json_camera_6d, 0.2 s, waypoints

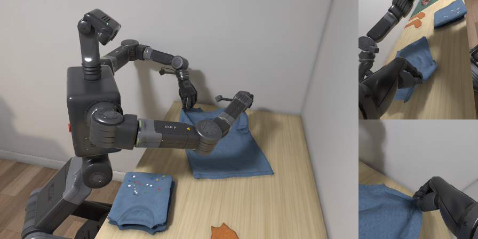R 307 -63 1360, 15 52 84, 28 -84 47, 0, tips 14 39 124, 22 51 126, 2 48 125, -12 47 122, -28 49 110. L 28 -56 1346, -1 87 48, -38 -45 81, 0, tips 12 -43 125, 22 -50 125, 7 -54 128, -13 -47 121, -28 -48 109. Base. Camera 791, -1 -84 -54
{"right": {"position": [0.307, -0.063, 1.360], "rotation": [-0.947, -0.167, 0.274, 0.283, -0.838, 0.466], "gripper": 0.000, "thumb": [0.014, 0.039, 0.124], "index": [0.022, 0.051, 0.126], "middle": [0.002, 0.048, 0.125], "ring": [-0.012, 0.047, 0.122], "little": [-0.028, 0.049, 0.110]}, "left": {"position": [0.028, -0.056, 1.346], "rotation": [-0.924, 0.176, -0.341, -0.383, -0.451, 0.806], "gripper": 0.000, "thumb": [0.012, -0.043, 0.125], "index": [0.022, -0.050, 0.125], "middle": [0.007, -0.054, 0.128], "ring": [-0.013, -0.047, 0.121], "little": [-0.028, -0.048, 0.109]}, "base": [0.000, 0.000, 0.000]}

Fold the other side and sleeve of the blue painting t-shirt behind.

{"right": {"position": [0.308, -0.062, 1.359], "rotation": [-0.947, -0.168, 0.274, 0.283, -0.838, 0.466], "gripper": 0.000, "thumb": [0.020, 0.076, 0.104], "index": [0.018, 0.027, 0.114], "middle": [0.005, 0.038, 0.119], "ring": [-0.012, 0.047, 0.122], "little": [-0.028, 0.049, 0.110]}, "left": {"position": [0.029, -0.057, 1.345], "rotation": [-0.923, 0.176, -0.341, -0.384, -0.451, 0.806], "gripper": 0.000, "thumb": [0.021, -0.085, 0.103], "index": [0.018, -0.027, 0.114], "middle": [0.005, -0.039, 0.119], "ring": [-0.013, -0.047, 0.122], "little": [-0.028, -0.049, 0.109]}, "base": [0.000, 0.000, 0.000]}
